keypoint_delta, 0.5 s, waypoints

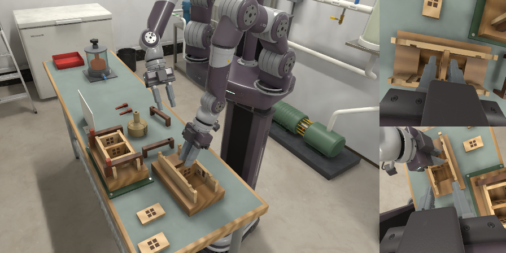R -62 503 828, 28 83 -48, -91 6 -42, 36. L 10 654 721, -36 90 -25, -56 0 83, 26. Base. Camera 782, 2 58 81, 100 -3 0

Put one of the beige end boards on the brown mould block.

R542498485505469456500498497 L491483390464495538512496458 B500500500
